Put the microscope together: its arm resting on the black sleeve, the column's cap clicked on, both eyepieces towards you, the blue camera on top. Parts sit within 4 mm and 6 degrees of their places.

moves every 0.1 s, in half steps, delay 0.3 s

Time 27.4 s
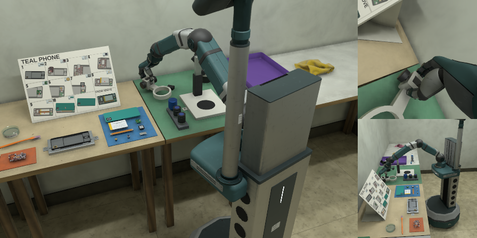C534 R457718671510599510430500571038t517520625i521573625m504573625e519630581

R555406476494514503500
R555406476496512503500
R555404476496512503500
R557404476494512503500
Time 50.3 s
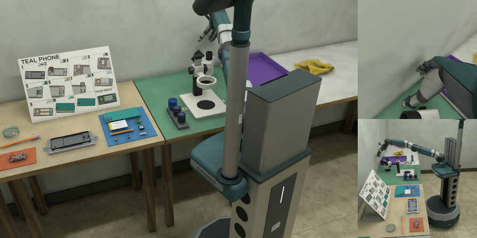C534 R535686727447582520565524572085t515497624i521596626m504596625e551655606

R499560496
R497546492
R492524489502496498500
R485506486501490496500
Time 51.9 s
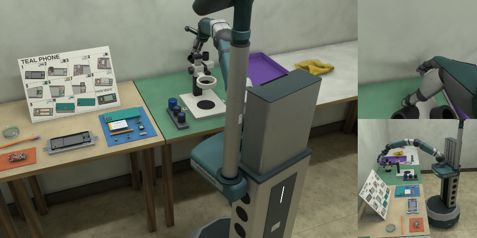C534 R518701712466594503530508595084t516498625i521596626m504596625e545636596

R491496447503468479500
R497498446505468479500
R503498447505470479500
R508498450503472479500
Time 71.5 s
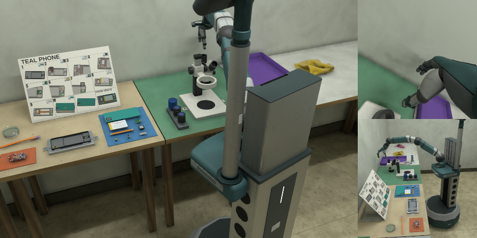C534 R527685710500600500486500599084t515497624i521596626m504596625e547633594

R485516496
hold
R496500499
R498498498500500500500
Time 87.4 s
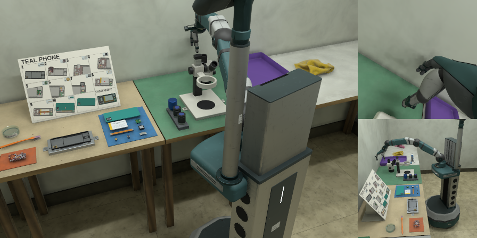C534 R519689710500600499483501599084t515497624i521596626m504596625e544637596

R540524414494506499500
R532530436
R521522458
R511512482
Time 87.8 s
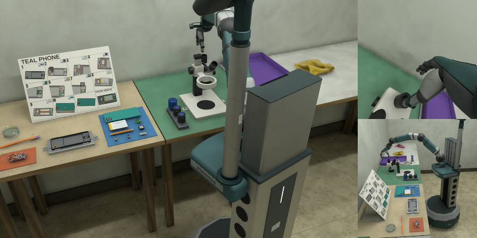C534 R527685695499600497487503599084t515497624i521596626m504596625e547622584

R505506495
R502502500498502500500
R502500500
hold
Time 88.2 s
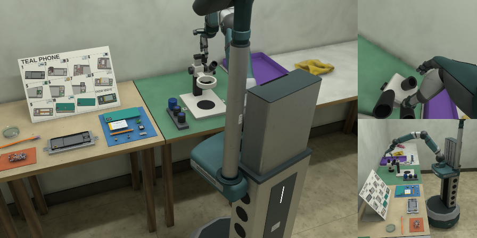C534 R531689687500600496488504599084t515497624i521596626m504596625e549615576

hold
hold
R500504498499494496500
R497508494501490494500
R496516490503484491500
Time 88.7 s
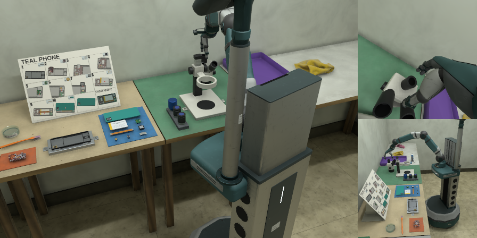C534 R531690687499600495489505599084t515497624i521596626m504596625e550615576

R496524489502482489500
R496534490501486492500
R497542494501490494500
R500544498
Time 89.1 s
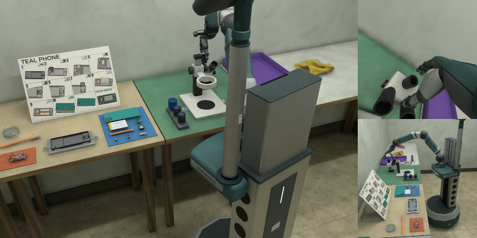C534 R531691686503600495483505598084t515497624i521596626m504596625e549615576

R502544500
R500540500
R498534500
R498518500
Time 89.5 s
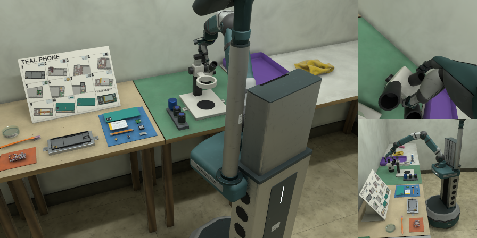C534 R531699685509600497475505597084t515497624i521596626m504596625e549616577

R500506500
hold
hold
Rt500506500i500496500m500495500
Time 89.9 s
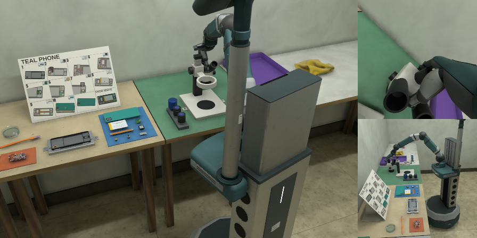C534 R531706685509600497475505597084t515497624i521596626m504596625e549617579

hold
Rt500506500m500495500
R502500500t500506500i500497500m500495500
Rt500506500i500496500m500495500
Rt500506500m500495500
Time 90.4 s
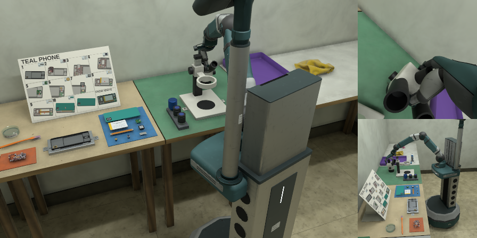C534 R531706685509600497475505597075t515502624i521592626m504592625e549617579

Rt500500501i500496500m500501500
Rt500506500i500498500m500498500
Rt501518499i500491500m500494499
Rt502530496i500483500m500489499
R500496500t502532495i499481499m500488499
R500482500i499480499m500487499
R500462500
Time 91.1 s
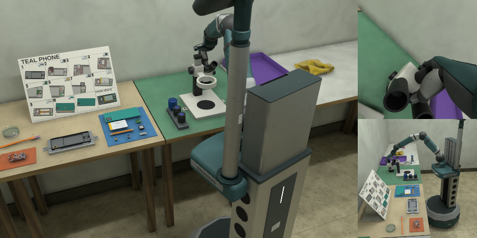C534 R531706685509600497475505597066t515508624i521588626m504589625e549617579

R510434496
R521412492502500498500t501532494
R534394488499500496500
R544390486499500494500
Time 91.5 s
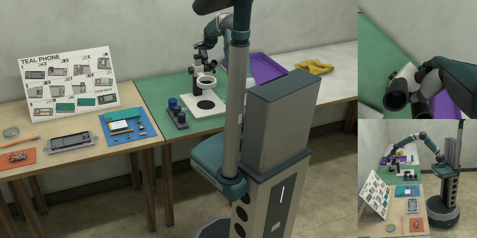C534 R531703685509600497475505597064t516509625i521588626m504588626e549617578

R552388483501500494500
R553394477501498494500
R549396465501498494500
R544404450499498494500
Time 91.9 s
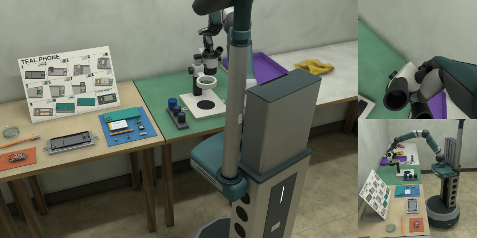C534 R538683683511599497476506597064t516509625i521588626m504588626e551612572

R534420427499498494500
R527438410499498496500
R517460396499498496500
R505476389500498498500
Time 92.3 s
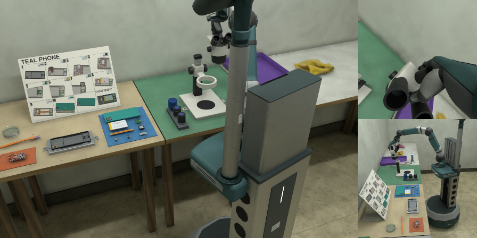C534 R548664675516599498475506597064t516509625i521588626m504588626e554606562

R491490388498496500500
R479498390
R460504397499496504500
R442510409497496507500
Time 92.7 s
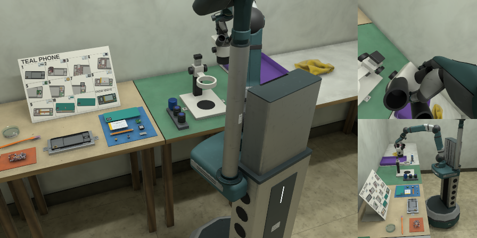C534 R550658653518598499473506596064t516509625i521588626m504588626e556599541

R427514429497494509500t499531494
R421518453496494511500
R432514471497496509500
R448508482497496507500
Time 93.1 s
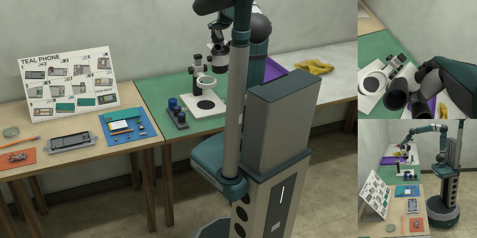C534 R542660633514599499470506595064t516509625i521588626m504588626e557598521

R468500491
hold
hold
hold
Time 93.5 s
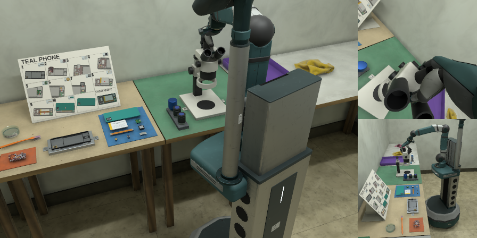C534 R530663628509600498466505594064t515509625i521588626m504588626e558598517

hold
hold
hold
R500502498
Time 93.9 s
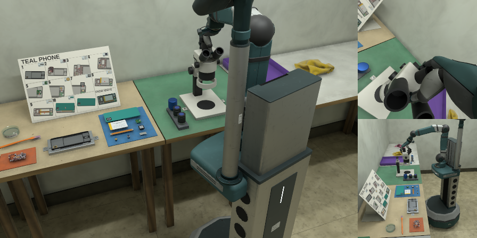C534 R529664627509600498466505594064t514509625i521588626m504589626e558598517

R499512496500502502500
R499516496
R502514498
R502512500
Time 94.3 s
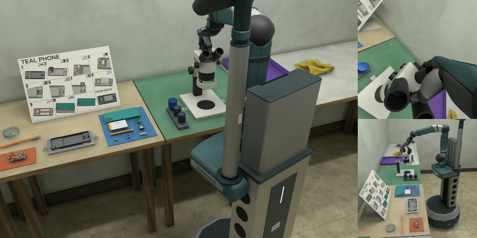C534 R529665627509600498466505594064t514509625i521588626m504589626e558598517

R500508500
R500502498
hold
hold
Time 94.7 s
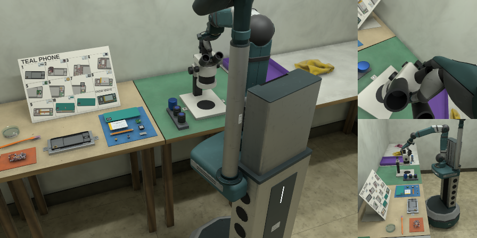C534 R529669627508600498467505594064t514509625i521588626m504589626e558598518

hold
hold
Rt502531494i500480498
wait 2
R502506500502500500500
R502520502
R502526500
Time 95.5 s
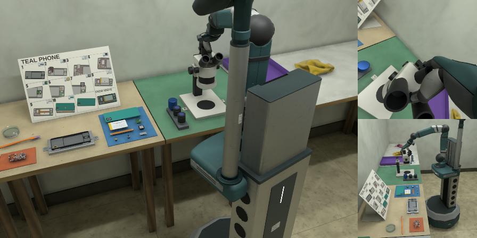C534 R529670627508600498467505594064t514509624i521588626m504588626e558598518

R502524500
R502518500
R500514502
hold
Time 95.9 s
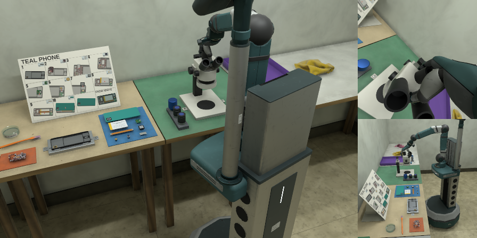C534 R529675627508600499467504594064t514509624i521588626m504588626e558598519

R500496500
hold
hold
hold
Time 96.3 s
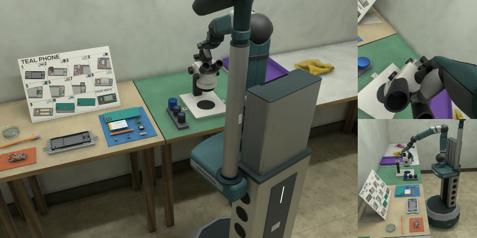C534 R529678627508600499467504594064t514509624i521588626m504588626e558598520

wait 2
R500500500t501516499i499490500m500494499
R500498500t500499500i500499500m500499500
R500496500t500498500i500502500m500502500
R502492500t500497500i500505500m500505500
R502484500t500489499i500511500m500511500
R500470500t500489500i500509500m500508500
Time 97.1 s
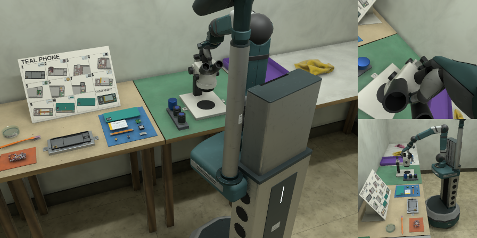C534 R529678627508600499467504594068t515506624i521588626m504588626e558598520

R500450498t500494500i500502500m500503500
R500432498t501500500m500499499
R500424500
R500428500t500501500
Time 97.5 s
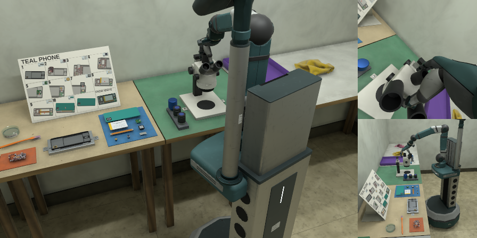C534 R529674628508600499467504594088t515495624i521598626m504598626e558598519

R500444500t500501500
R500462500
R500482500
hold
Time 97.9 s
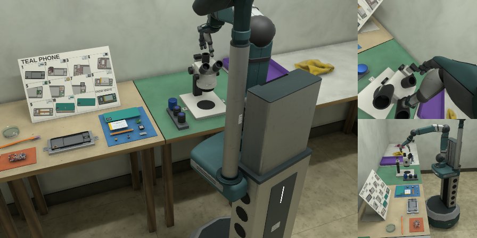C534 R529659627508600499467504594085t515497624i521596626m504596625e558598516

hold
hold
B496500499
B486500499
B471500500
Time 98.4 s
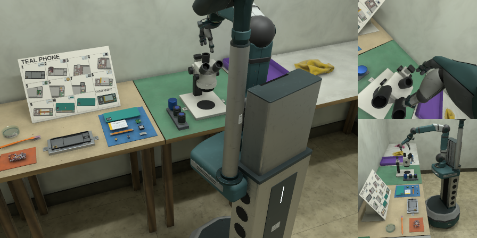C534 R529655627508600499467504594084t515497624i521596626m504596625e559598516

B456500500
B446500500
B440500500
B439500500
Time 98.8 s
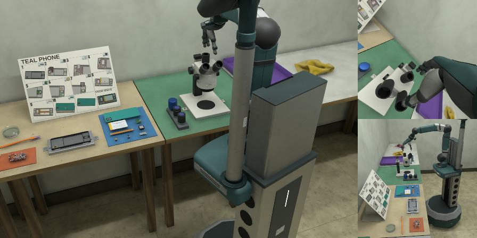C534 R534656621508600498467504594084t515497624i521596626m504596625e562598511

B443500500
B452500500
B465500500
B479500500
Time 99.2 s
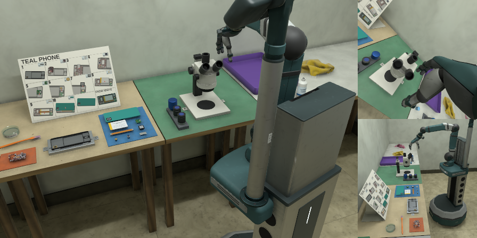C534 R548655601508600499467504594084t515497624i521596626m504596625e575598492

hold
hold
hold
hold
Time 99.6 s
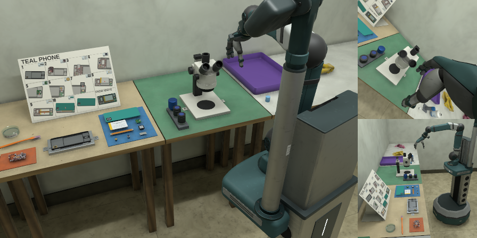C534 R555655590508600499467504594084t515497624i521596626m504596625e584598479

hold
hold
R484506499502494500500t500506500i500496499m500494500
R465514498502486498500t500512500i500490499m500488500
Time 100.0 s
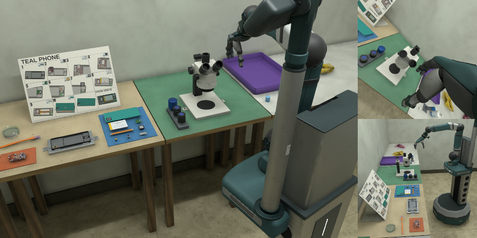C534 R555655590508600499467504594084t515497624i521596626m504596625e584598479

R438526496503476495500t500512500i500490500m500488500
R418536496505468495500t500512500i500487500m500488500
R405540492507464495500t500502500i500497500m500499500
R401540491509462494500t500511499i500492499m500497499
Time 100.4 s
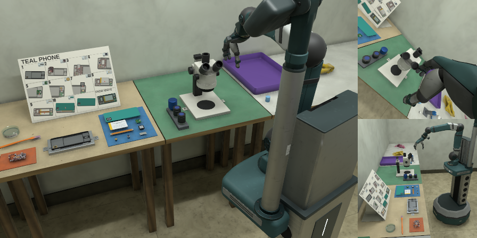C534 R551657590510600500461504592068t515506624i521588625m504588625e584598480

R397542491509462494500t500503500i500496500m500496500
R395542492509462494500t500503500
R393544490509462494500t500504500i500497500m500499500
R395542490511462494500t501515498i500490499m500497500
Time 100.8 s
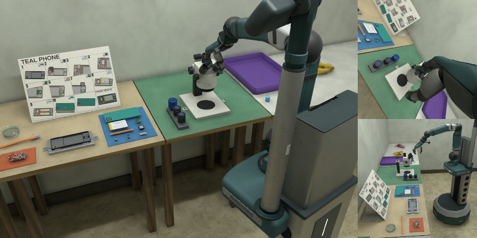C534 R533665590514599509439501579049t515516624i521579625m504581625e584598485

R399540489511464494500t500503500i500497500m500498500
R407538490509468494500t499495500i500504500m500499500
R427530490508476497500
R450520492506482499500
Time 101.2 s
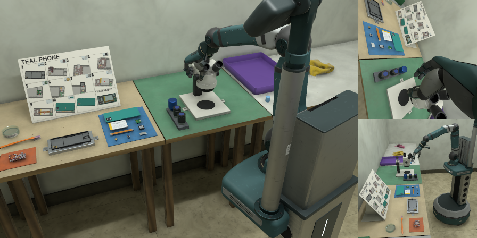C534 R512674589515597519420501561034t516525623i521571625m504577625e579598493

R472508493504490499500
hold
R496500499
hold
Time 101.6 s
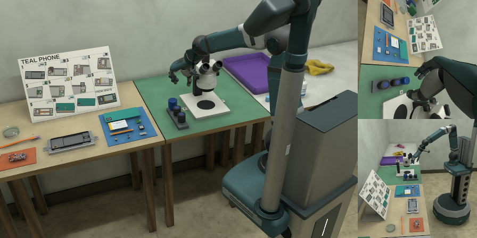C534 R500679588515595526412501547045t515517624i521577625m504576625e573599499

hold
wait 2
R500518500
R500540500
R500566500
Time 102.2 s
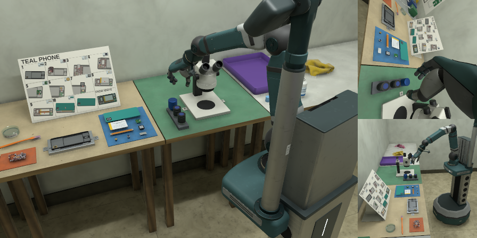C534 R499679588514595526412500547045t515517624i521577625m504576625e572599500

R500582500
R500590500
R500592500
R500592500
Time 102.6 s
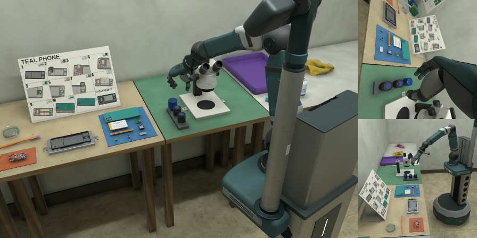C534 R499687588514595526412500547045t515517624i521577625m504577625e571600502

R498588500
R498576500
R500562498
R500548498
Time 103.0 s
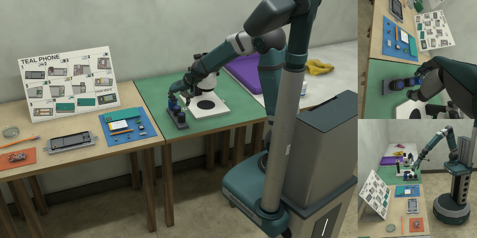C534 R499706588514595526412501547045t515517624i521577625m504577625e564602509

R500536500
R500522500
hold
hold
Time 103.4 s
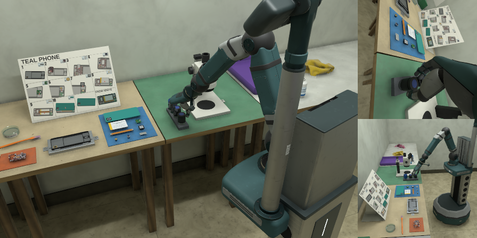C534 R499719588514595526412500547045t515517624i521577625m504577625e559606516

hold
Rt500505500i500496500m500496500
hold
Ri500496500m500496500
Rt500503500i500496500m500496500
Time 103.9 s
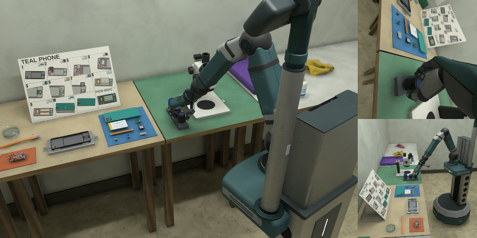C534 R499722588514595526412500547045t515517624i521577625m504576625e558607517

Rt500503500i500496500m500496500
Ri500496500m500496500
Rt500499500i500501500m500501500
Rt501505500i500498500m500499500
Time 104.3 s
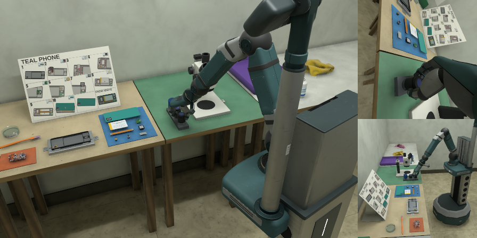C534 R499722588514595526412500547035t515522624i521571625m504571625e558607517

Rt501512498i500494499m500497499
Rt501516497i500491498m500495499
R500498500t501514497
R500484500t501515496i499489497m501493498
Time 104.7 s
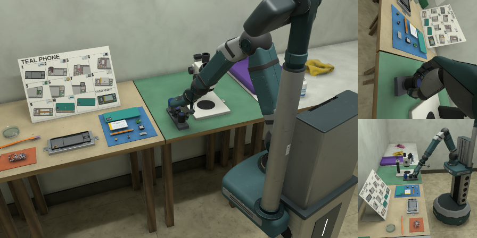C534 R499722588514595526412500547033t515523624i521570625m504570625e558607517

R500468500i499490498
R504452501502502502500
R511444502505504505500
R521428505510506510500
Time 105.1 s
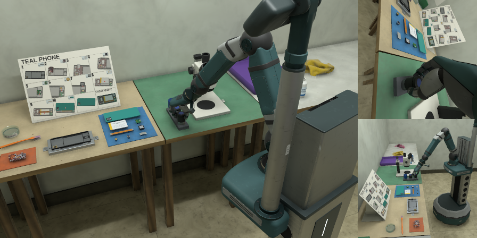C534 R498720588514595527412500547031t515524624i521570625m504569625e558606517

R530414507513510514500
R536404510515512518500
R538404510517512517500
R538402510517510517500
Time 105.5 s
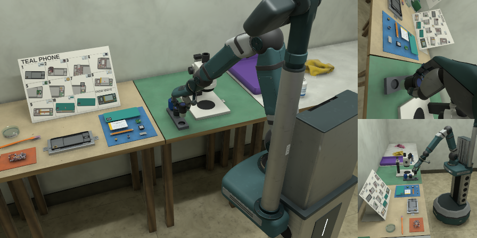C534 R501707588510595531413493549031t515524624i521569625m504569625e564603510

R539402512519510517500
R539402512519510517500
R539402512517512515500
R540404511519512517500
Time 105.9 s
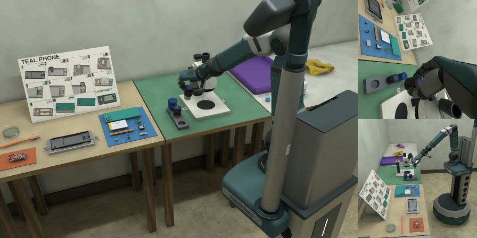C534 R508687590501591541420476554031t515524624i521569625m504569625e576599497

R547408512521512517500
R558422516523514516500
R568438521527516514500
R577468525528518511500
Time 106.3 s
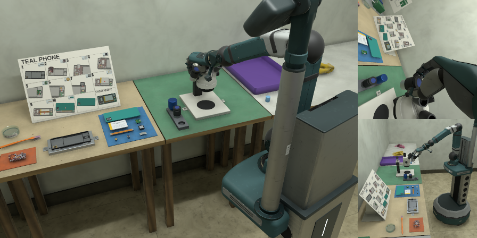C534 R516667593494584554428459556031t515524624i521569625m504569625e585598484

R584492526530520509500
R584514526527520505500
R579528525525518502500
R562530520518514499500
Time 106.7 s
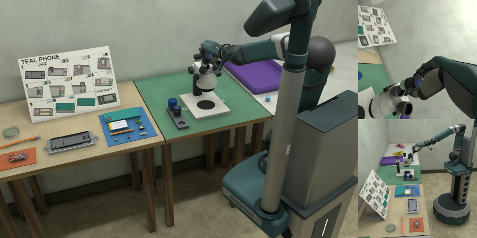C534 R529656598493572569439442554031t515524624i521569625m504569625e589599475

R543524515512510500500
hold
R509504503
R504500501
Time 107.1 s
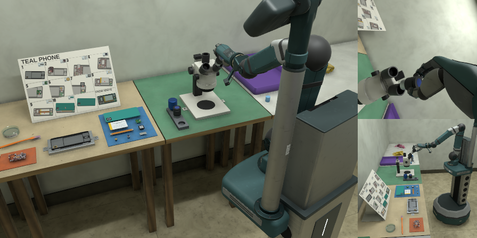C534 R543660602500560580446433551031t515524624i521569625m504569625e586599476

hold
R502500502500500498500
R500500500
R500498500500500500500
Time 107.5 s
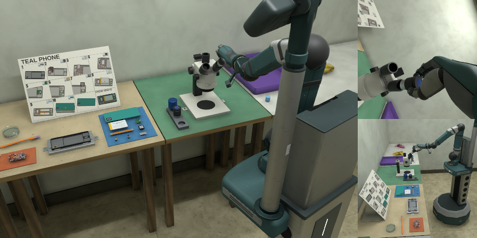C534 R545661603501559581447432551031t515524624i521569625m504569625e586599477

hold
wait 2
R497508507500500502500
R494516513501500504500
R493518515
